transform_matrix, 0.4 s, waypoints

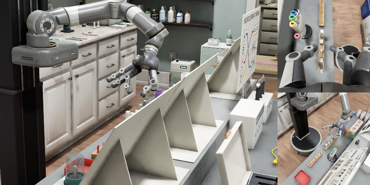R 606 -67 1013, -2 -61 -79, -100 -5 6, 40, tips 0 -33 176, 30 124 157, 0 30 178, -30 124 157. Camera 1469 -1715 1536, -44 85 -27, 88 47 2
matrix: 0.074 -0.997 -0.017 0.606 -0.792 -0.049 -0.608 -0.067 0.605 0.058 -0.794 1.013; gripper: 0.040; thumb: 0.000 -0.033 0.176; index: 0.030 0.124 0.157; middle: 0.000 0.030 0.178; ring: -0.030 0.124 0.157

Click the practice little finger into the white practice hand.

matrix: 0.075 -0.997 -0.013 0.608 -0.794 -0.052 -0.605 -0.064 0.603 0.055 -0.796 0.957; gripper: 0.039; thumb: 0.000 -0.031 0.176; index: 0.030 0.125 0.157; middle: 0.000 0.029 0.178; ring: -0.030 0.125 0.157
